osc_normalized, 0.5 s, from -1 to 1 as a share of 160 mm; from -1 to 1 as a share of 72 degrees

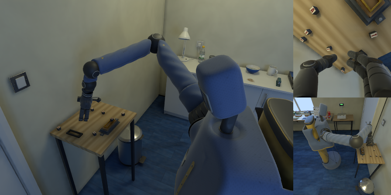R 792 -374 900, 33 -6 -94, -40 89 -19, 28, tips 0 -26 177, 15 25 178, -15 24 178. Base. Camera 216 491 1658, 16 -83 -54, -98 -21 2

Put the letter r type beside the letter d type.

[0.682, 0.288, -0.075, 0.116, 0.119, -0.216, 0.63, 0.000, 0.000, 0.000, 0.000, 0.000, 0.000, 0.000, 0.000, 0.000, 0.000, 0.000, 0.001]
